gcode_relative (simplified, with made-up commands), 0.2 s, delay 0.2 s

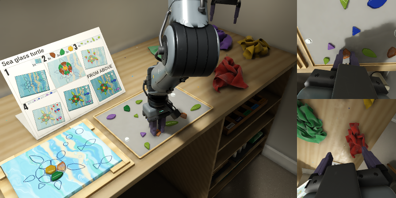R 130 -320 255, 0 0 -100, -94 -34 0, 94. L 85 245 21, 0 1 -100, -41 -91 -1, 23. Base. Camera -329 829 708, 49 -63 -61, -79 -61 -1

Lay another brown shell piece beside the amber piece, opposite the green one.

T2 G91 G1 X8.7 Y14.4 Z26.0 A-1.0 B0.2 C-6.8 S9.4
